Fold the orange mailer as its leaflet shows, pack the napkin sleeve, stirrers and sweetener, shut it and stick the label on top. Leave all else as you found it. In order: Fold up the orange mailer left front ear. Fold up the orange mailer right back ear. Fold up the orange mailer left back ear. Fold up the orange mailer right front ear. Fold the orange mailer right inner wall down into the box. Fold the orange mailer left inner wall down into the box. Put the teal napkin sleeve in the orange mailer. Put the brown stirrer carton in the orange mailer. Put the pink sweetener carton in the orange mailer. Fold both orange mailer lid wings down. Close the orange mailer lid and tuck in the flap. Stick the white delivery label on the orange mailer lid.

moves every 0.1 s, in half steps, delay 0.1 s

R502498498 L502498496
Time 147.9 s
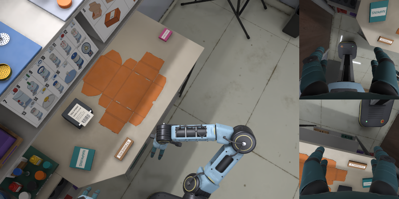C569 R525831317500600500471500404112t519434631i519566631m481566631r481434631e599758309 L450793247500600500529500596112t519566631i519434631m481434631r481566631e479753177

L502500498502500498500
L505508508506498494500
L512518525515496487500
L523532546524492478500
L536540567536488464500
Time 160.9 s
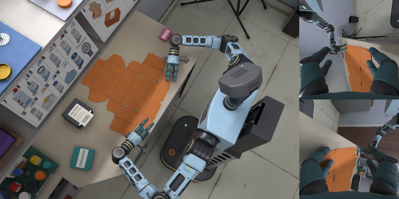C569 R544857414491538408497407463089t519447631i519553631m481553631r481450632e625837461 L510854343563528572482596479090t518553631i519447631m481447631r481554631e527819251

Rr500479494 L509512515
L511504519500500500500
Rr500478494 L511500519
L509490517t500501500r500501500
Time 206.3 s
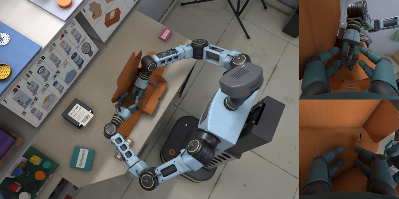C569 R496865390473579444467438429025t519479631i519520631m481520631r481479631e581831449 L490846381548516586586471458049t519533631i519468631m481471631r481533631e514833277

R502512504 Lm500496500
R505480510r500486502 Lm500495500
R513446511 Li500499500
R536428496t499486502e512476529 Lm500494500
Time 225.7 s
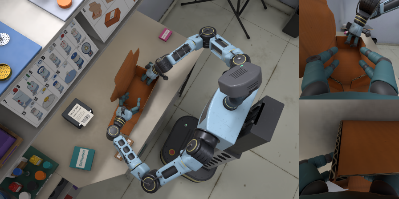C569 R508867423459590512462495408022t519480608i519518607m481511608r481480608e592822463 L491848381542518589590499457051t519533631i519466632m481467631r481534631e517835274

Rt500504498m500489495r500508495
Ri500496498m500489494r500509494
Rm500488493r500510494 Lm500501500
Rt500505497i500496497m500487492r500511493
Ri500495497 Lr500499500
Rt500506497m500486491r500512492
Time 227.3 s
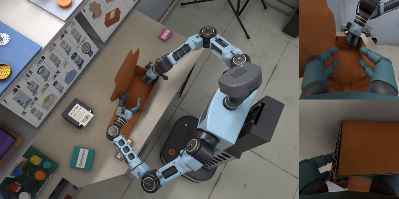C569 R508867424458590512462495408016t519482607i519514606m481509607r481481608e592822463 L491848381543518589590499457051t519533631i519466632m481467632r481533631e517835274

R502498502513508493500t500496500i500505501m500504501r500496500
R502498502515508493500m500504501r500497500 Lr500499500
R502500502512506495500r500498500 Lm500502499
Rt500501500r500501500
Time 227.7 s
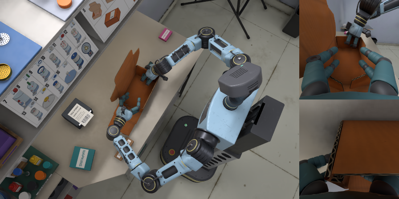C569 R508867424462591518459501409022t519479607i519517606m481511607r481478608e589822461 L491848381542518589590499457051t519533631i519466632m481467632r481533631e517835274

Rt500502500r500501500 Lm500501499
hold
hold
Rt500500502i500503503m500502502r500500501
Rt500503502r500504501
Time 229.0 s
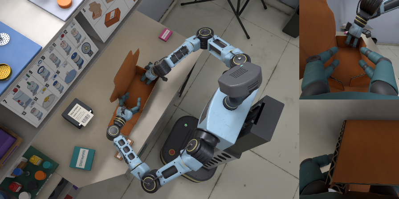C569 R508867424463590522458504410006t519487606i519509603m481507605r481487605e588822461 L491848381542518589590499457051t519533631i519466632m481467631r481533631e517835274

R500494498483492507500i500494498
R500494498483492509500t500507496i500493497
R500494498481490509500i500492495m500488491
Ri500492493m500487490
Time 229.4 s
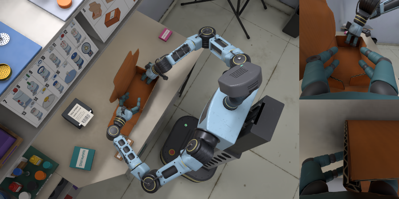C569 R508867424460591513461496408004t519488606i519508604m481507606r481488606e591822462 L491848381542518589590499457051t519533631i519466632m481467632r481533631e517834274

R502498500498498502500r500511493 Lm500501499
R502500500506504498500
R502502500510506495500
R502502500508506495500i500491491 Lm500501500
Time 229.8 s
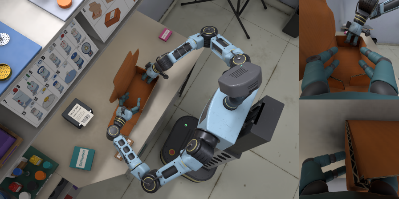C569 R508867424458590509463492407004t519488606i519508604m481507607r481488606e593822463 L491848381542518589590499457051t519533631i519466632m481467631r481533631e517834274

R502502500506504496500
hold
hold
hold
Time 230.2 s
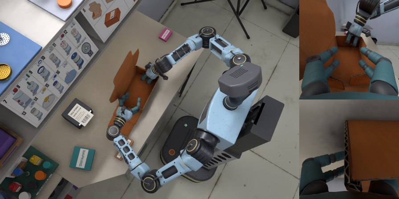C569 R508867424460590514461497408004t519488606i519508604m481507607r481488606e591822462 L491848381542518589590499457051t519533631i519466632m481467631r481533631e517834274

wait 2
R504500500 Lr500500499
Rt500506496i500491490r500511494 Lr500500499
Lr500499500
Lr500500501
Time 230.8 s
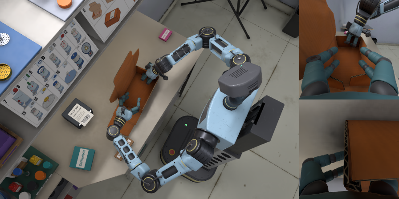C569 R508867424460590514461497408004t519488606i519508604m481507607r481488606e591822462 L491848381542518589590499457051t519533631i519466632m481467631r481533631e517834274

hold
hold
Rt500505498i500492491m500489491r500510495 Lr500499500
R502504500t500503499i500494493m500492494r500506498 Lm500500501
R502510502t500501500i500496495m500494496r500504500
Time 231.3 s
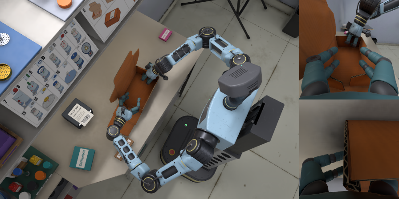C569 R508867424460590515461497408004t519488607i519508604m481507607r481488607e591822462 L491848381542518589590499457051t519533631i519466632m481467631r481534631e517834274

R502516502502502498500i500498496m500496497r500502500
R504518502506504496500t500500501i500499498m500497498r500501501 Lm500501500
R504522502508504495500i500500499 Lr500499500
R504522504511506493500t500499501m500497499r500500501
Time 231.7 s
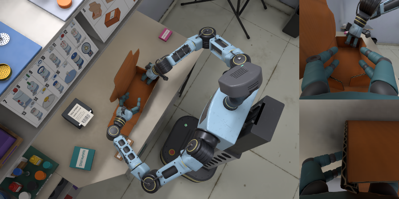C569 R508868424460590516460498408006t519488607i519509603m481508607r481487607e591823462 L491848380542518589590499457051t519533631i519466632m481466632r481533631e517834274

R504522504511506493500i500501501m500498500
R504524506513506493500m500499500
R504524506512508495500t500501499i500503504r500502498 Lm500502499
R504524506514508495500
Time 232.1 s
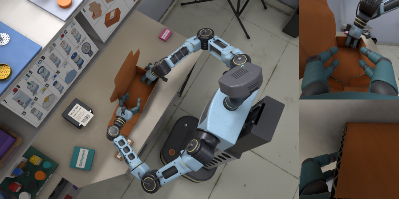C569 R509869424464591521458505409008t519487608i519510603m481508607r481486608e588823460 L491848380543518589590499457051t519533631i519466632m481466632r481533631e517835274

R502520506
R502522506
R502524506r500501499
R503524508 Lm500499500
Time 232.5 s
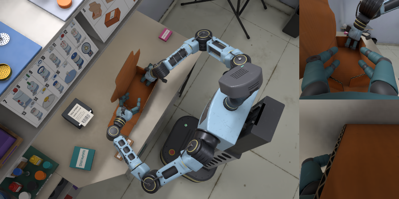C569 R509870425468591527455511411009t519487608i519512607m481508606r481486608e586823458 L491848380543517589590499457051t519533631i519466632m481468631r481532631e517835274

R503524508
hold
R503526508 Lm500498500r500501499
hold
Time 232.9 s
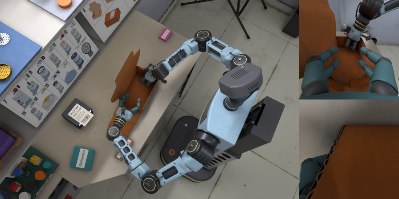C569 R509871425469591529454512412009t519486608i519512606m481508606r481486607e585823458 L491848380542517589590499457051t519533631i519466632m481468631r481532631e517835274

Lm500498501
Lr500502500
hold
hold
R500502504500500500500
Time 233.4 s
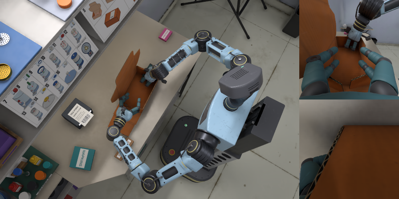C569 R509871425470591529454513412009t519486608i519512605m481508606r481486607e585823458 L491848380542517589590499457051t519533631i519466632m481466631r481533630e517835274

Lr500502501
R500502504
hold
hold
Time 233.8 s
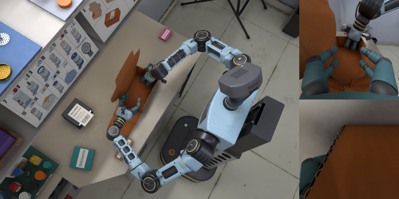C569 R509871425471591529454514412009t519486608i519512606m481508606r481486607e584823457 L491849381542518589590499457051t519533631i519466632m481467631r481534631e517835274

Rt500501499
Lm500500499
R502500500500500500500
hold
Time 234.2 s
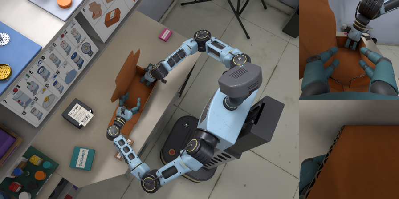C569 R509871425470591529454513412010t519486608i519512606m481508607r481486608e585823457 L491848381542517589590499457051t519533631i519466632m481467631r481534631e517835274

Lr500499500
Lr500499500
R502500500500500500500
Lm500499501
Rt500501500
Lm500498501
L502500500t500505500i500496499m500493500r500506499
R502512502500498506500t500500499m500499500r500501500 L502482500t500517500i500484499m500479499r500520499
R502522504497496510500t500499500i500501500m500501500r500499500 L500460498t500519500i500481499m500474498r500526498
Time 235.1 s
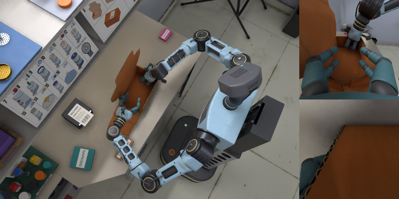C569 R509871425471591530454514412010t519486608i519512606m481508607r481485608e584823457 L491848381542518589590498457052t519534631i519466631m481466631r481533631e517835274

R504524504t500497500i500503500m500503500r500497500 L491448479i500485500m500479498r500522498
R504524506t500495500i500506501m500506500r500495500 L481448459502500502500m500494500r500507500
Rt500487504i500517507m500517504r500487504 L466466434505502512500i500497500m500502501r500499501
R502520504t500478515i500537522m500529518r500475519 L458484415508502529500r500496501
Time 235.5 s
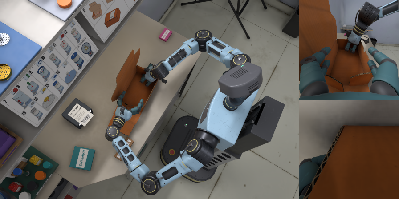C569 R509871425469591528455511412013t519483608i519512604m481511607r481483608e586823458 L490842378542517589590499457089t519553631i519448631m481442630r481557630e517832272

R502520504t500470521i500555525m500536523r500465522 L456502413515504547500m500503500
Rt500464519i500561522m500534518 L457514421520506565500m500502500e515482461
R499534510t500467510 L458524433523506576500
R495506508500500500500t500492501i500549508m500496496r500508495 L504500526493498483500
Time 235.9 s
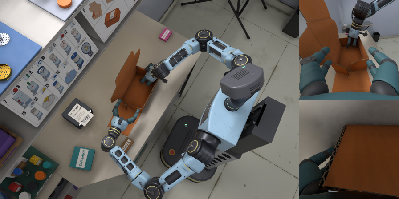C569 R510868424468591528455511411044t518454629i519515617m481546629r481451629e585823458 L484840364540520590588521457090t519553631i519447631m481446631r481554631e519829265

R495508510t500521489i500545501m500483488r500519487
Rt500523488i500547498
Rt500514489i500541494m500489490r500510491
R498514496504500500500t500507493i500532494
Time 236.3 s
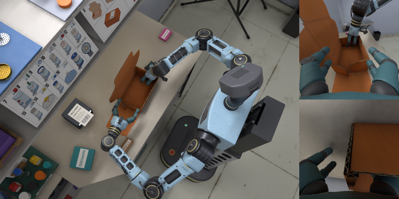C569 R509867425469591525455509411058t518459624i519533620m481539622r481462621e586822459 L484841367540520589589516457090t519553631i519447631m481447631r481554631e518829266

R502512496
R502510498i500528495r500500499
R502508500i500528496
R504504500i500527496
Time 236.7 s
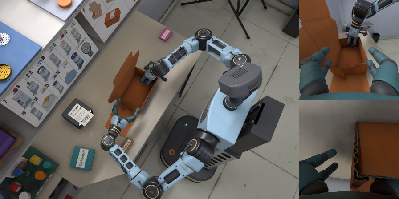C569 R509868425468591525455509411054t518466617i519536618m481534617r481466617e586822459 L484840367540520589589513457090t519553631i519447631m481447631r481554631e518829266

hold
R502502500i500526495
R502502500i500525495
R502500502i500524495
R502498502i500523495
Ri500522494
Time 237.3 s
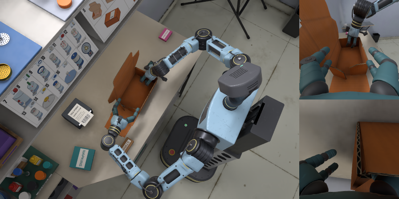C569 R509867425468591526455510411056t518466617i519539619m481534617r481466617e586822459 L484840367540520589589513457090t519553631i519447631m481447631r481554631e518829266

Ri500520494 L502500500
Ri500519494
R504498500t500495506i500527499m500507508r500493508 L500500494502500502500
R504492500t500484514i500540501m500516514r500485514 L484500469503502508500
R504484500t500478512i500547497m500520512r500481512 L466502440507504518500
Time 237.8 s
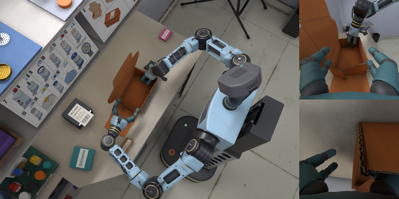C569 R509866426468591527455511411065t518463621i519544622m481538621r481462621e586822459 L484840366540520589589513457090t519553631i519447631m481447631r481554631e519829265

R500484496498502496500t500484507i500535496r500486507 L455508429512506537500
R496482494497502490500t500491502i500515497m500510502r500489502 L455514431518508553500
R499484490491504485500i500486508r500494501 L460516441524508568500
R501488490487504481500i500478510 L463518447525510574500
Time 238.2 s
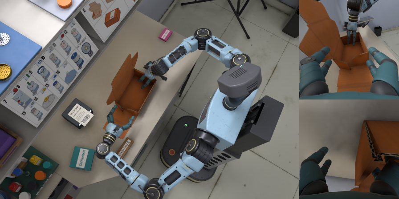C569 R509864425471592526455511411112t518443631i519582621m481556631r481444631e585821459 L477842356539522590583534456090t519553631i519447631m481447631r481554631e519828263

R501496488484504477500i500479508 L465520452525510576500
R499498486484504475500 L467520454525510576500e506504498
R499500486484504475500 L465522454525510578500e508504499
R499500486484504475500 L465522454525510578500e508506499
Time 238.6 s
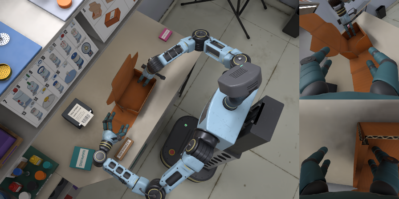C569 R509863423484597519454510412102t518442631i519560631m481558631r481442631e581820456 L472845348533525591559569459090t519553631i519447631m481447631r481554631e521829262

R499500486484504477500 L467522454525510578500e506510502
R499502488484504477500i500499500 L467522454525510578500e506514504
R501510492 L467522454527510578500e506514506
R502522496493502489500 L469520456525510574500
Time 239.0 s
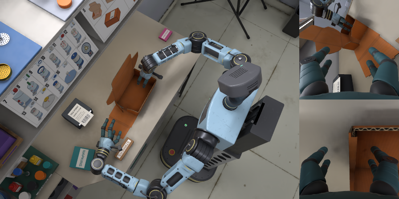C569 R508864421497599511453508412101t518442631i519558631m481558631r481442631e577819453 L466849340527527592522592467090t519553631i519447631m481447631r481554631e523830262

R502530500 L478514468518508553500
R504532500 L489508483510504531500
R504524500
R504520500
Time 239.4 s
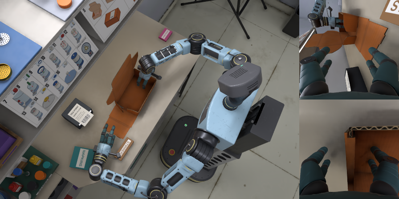C569 R509867420500600508453507412100t518442631i519558631m481558631r481442631e576820451 L462851335524525594494597475090t519553631i519447631m481447631r481554631e523831263

hold
hold
R502516500
Ri500500501
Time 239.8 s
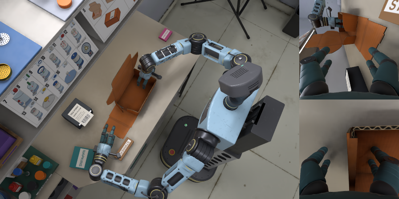C569 R509867420500600506453505412100t518442631i519558630m481558631r481442631e577821451 L462851335523526594493597475090t519553631i519447631m481447631r481554631e523832263

R502516500508500499500i500500502
hold
hold
L500500498
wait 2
Li500499500
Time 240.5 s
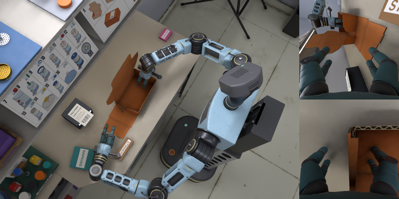C569 R509867420499600505453504412100t518442631i519558631m481558631r481442631e577821452 L462851335523526594493597475090t519553631i519447631m481447631r481554631e523832263

Lt500504501i500496501m500496501r500503501
Lt500508501i500491501m500492501r500508501
Lt500510500i500489500m500489500r500511500
Lt500508499i500491499m500491499r500509499
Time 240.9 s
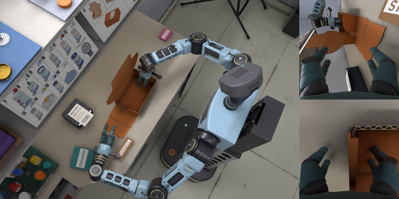C569 R509867420499600505453504412100t518442631i519558631m481558631r481442631e577821452 L462851335523526594493597475102t519559632i519441632m481441632r481559632e523832263

hold
Lr500502500
Lt500501500
hold
L511492521504508498500t500487500i500512500m500512500r500488500
L532480556510524497500t500487500
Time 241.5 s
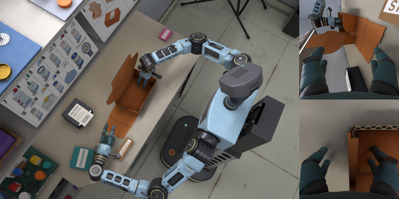C569 R508867420499600505453504412100t518442631i519558631m481558631r481442631e577821452 L462851335523526594493597475112t519566631i519434631m481434631r481566631e523832263

L552472590517536493500t500492500i500508500m500508500r500492500
Ri500500501 L567468613518540493500t500494501i500511501m500511501r500489501
L572476621515534493500t500499500i500502500m500502500r500498500
L574488625t500492500i500511501m500511501r500489501e495530550
